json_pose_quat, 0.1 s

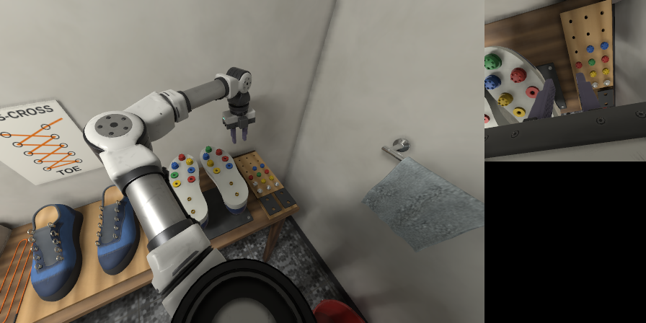R 795 25 209, 0 0 -100, 44 -90 0, 33. Base. Camera 251 2 640, 70 1 -72, 2 -100 0
{"arm": {"position": [0.795, 0.025, 0.209], "rotation": [0.001, -0.974, -0.227, -0.001], "gripper": 0.033}, "base": [0.000, 0.000, 0.000]}

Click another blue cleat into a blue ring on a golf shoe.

{"arm": {"position": [0.810, -0.019, 0.192], "rotation": [0.001, -0.974, -0.228, -0.001]}}
